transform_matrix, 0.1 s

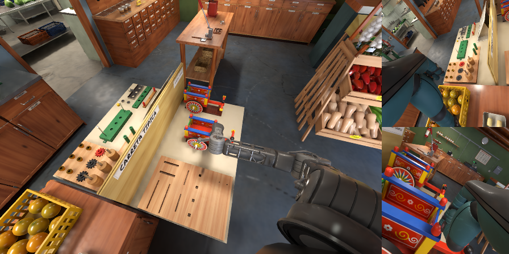R 431 -503 1076, 22 -26 -94, 37 -87 33, 0, tips 21 44 80, 17 48 125, 6 44 75, -10 40 66. L 420 401 1542, 0 0 -100, -88 47 0, 96, tips 15 12 123, 21 -106 124, 4 -106 125, -13 -107 122. Base. Head -48 55. Camera 209 -54 1807, 39 -43 -81, -74 -67 0
right matrix: 0.901 0.372 0.222 0.431 0.423 -0.868 -0.260 -0.503 0.096 0.328 -0.940 1.076; gripper: 0.000; thumb: 0.021 0.044 0.080; index: 0.017 0.048 0.125; middle: 0.006 0.044 0.075; ring: -0.010 0.040 0.066
left matrix: -0.475 -0.880 0.000 0.420 -0.880 0.475 -0.005 0.401 0.004 -0.002 -1.000 1.542; gripper: 0.096; thumb: 0.015 0.012 0.123; index: 0.021 -0.106 0.124; middle: 0.004 -0.106 0.125; ring: -0.013 -0.107 0.122
base: 0.000 0.000 0.000
head: -0.830 0.952

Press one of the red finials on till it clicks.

right matrix: 0.902 0.376 0.213 0.427 0.423 -0.870 -0.254 -0.499 0.089 0.319 -0.943 1.066; thumb: 0.022 0.044 0.081; middle: 0.006 0.043 0.075
left matrix: -0.475 -0.880 -0.001 0.420 -0.880 0.475 -0.004 0.401 0.004 -0.001 -1.000 1.541
